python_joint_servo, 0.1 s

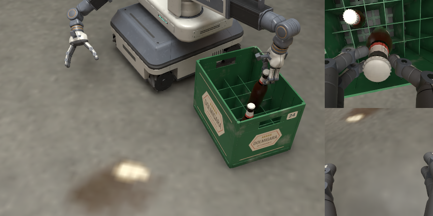R joints 7 60 58 70 -66 -9, 531 -18 163, 29 83 -47, 88 -43 -21, 126, tips 0 -75 146, 12 74 147, -12 74 147. L joints 96 97 135 3 -106 -27, 12 684 346, 6 -14 -99, -38 -92 11, 26, tips 0 22 145, 12 -23 146, -12 -19 146. Torso joints 11. Camera 987 1528 1436, -35 -60 -72, -86 52 -1
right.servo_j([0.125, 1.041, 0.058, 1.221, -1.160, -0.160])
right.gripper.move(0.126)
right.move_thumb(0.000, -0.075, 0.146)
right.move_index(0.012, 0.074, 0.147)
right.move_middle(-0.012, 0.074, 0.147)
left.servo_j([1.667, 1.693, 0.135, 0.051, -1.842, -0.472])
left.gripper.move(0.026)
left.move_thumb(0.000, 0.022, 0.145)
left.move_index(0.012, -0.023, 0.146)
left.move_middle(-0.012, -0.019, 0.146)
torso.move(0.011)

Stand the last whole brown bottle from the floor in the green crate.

left.servo_j([1.665, 1.689, 0.140, 0.052, -1.840, -0.470])
left.gripper.move(0.011)
left.move_thumb(0.000, 0.002, 0.137)
left.move_index(0.012, -0.005, 0.139)
left.move_middle(-0.012, -0.007, 0.142)
